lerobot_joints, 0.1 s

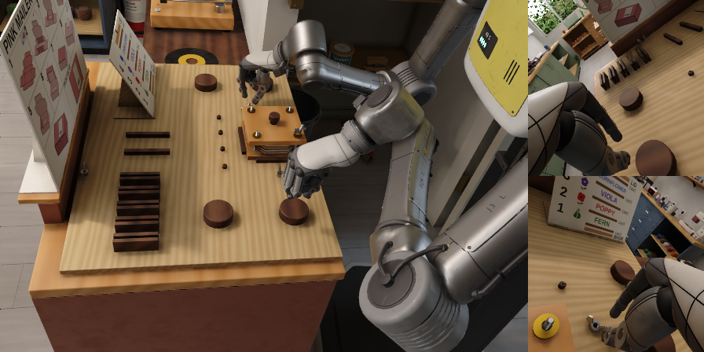R joints 1 13 -19 117 -22 -91 55, 515 -305 56, 6 -5 -100, 79 -61 8, 6, tips 16 34 135, 17 66 136, 6 47 80, -11 43 71. L joints 41 33 -88 135 1 -115 109, 425 74 103, 8 3 -100, -97 -22 -8, 6, tips 16 -35 134, 17 -67 136, 7 -47 80, -11 -44 71. Torso joints 821. Base. Camera 581 695 735, -10 -72 -69, -99 3 11
{"right_j1.pos": 1.1, "right_j2.pos": 13.1, "right_j3.pos": -19.3, "right_j4.pos": 117.2, "right_j5.pos": -22.4, "right_j6.pos": -91.2, "right_j7.pos": 55.3, "right_grip.pos": 6, "right_thumb_x.pos": 15.8, "right_thumb_y.pos": 34.3, "right_thumb_z.pos": 134.6, "right_index_x.pos": 16.8, "right_index_y.pos": 66.4, "right_index_z.pos": 135.9, "right_middle_x.pos": 6.4, "right_middle_y.pos": 47.1, "right_middle_z.pos": 80.2, "right_ring_x.pos": -11.0, "right_ring_y.pos": 43.5, "right_ring_z.pos": 71.3, "left_j1.pos": 40.7, "left_j2.pos": 33.1, "left_j3.pos": -88.2, "left_j4.pos": 135.4, "left_j5.pos": 0.8, "left_j6.pos": -115.2, "left_j7.pos": 109.2, "left_grip.pos": 6, "left_thumb_x.pos": 16.0, "left_thumb_y.pos": -34.8, "left_thumb_z.pos": 133.9, "left_index_x.pos": 16.8, "left_index_y.pos": -67.1, "left_index_z.pos": 135.8, "left_middle_x.pos": 6.7, "left_middle_y.pos": -47.2, "left_middle_z.pos": 79.8, "left_ring_x.pos": -10.9, "left_ring_y.pos": -43.8, "left_ring_z.pos": 71.3, "t1.pos": 821.4, "forward.pos": 0.0, "left.pos": 0.0, "turn_left.pos": 0.0}

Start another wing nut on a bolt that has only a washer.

{"right_j1.pos": 1.0, "right_j2.pos": 12.1, "right_j3.pos": -19.4, "right_j4.pos": 114.8, "right_j5.pos": -24.4, "right_j6.pos": -90.6, "right_j7.pos": 57.9, "right_grip.pos": 6, "right_thumb_x.pos": 15.9, "right_thumb_y.pos": 33.6, "right_thumb_z.pos": 133.9, "right_index_x.pos": 16.7, "right_index_y.pos": 66.3, "right_index_z.pos": 135.9, "right_middle_x.pos": 6.5, "right_middle_y.pos": 47.1, "right_middle_z.pos": 80.5, "right_ring_x.pos": -11.1, "right_ring_y.pos": 43.5, "right_ring_z.pos": 71.3, "left_j1.pos": 40.7, "left_j2.pos": 33.0, "left_j3.pos": -88.2, "left_j4.pos": 135.5, "left_j5.pos": 0.9, "left_j6.pos": -115.3, "left_j7.pos": 109.1, "left_grip.pos": 6, "left_thumb_x.pos": 16.4, "left_thumb_y.pos": -34.5, "left_thumb_z.pos": 134.0, "left_index_x.pos": 16.8, "left_index_y.pos": -67.6, "left_index_z.pos": 135.1, "left_middle_x.pos": 6.7, "left_middle_y.pos": -47.6, "left_middle_z.pos": 79.0, "left_ring_x.pos": -10.9, "left_ring_y.pos": -44.0, "left_ring_z.pos": 70.9, "t1.pos": 821.0, "forward.pos": 0.0, "left.pos": 0.0, "turn_left.pos": 0.0}
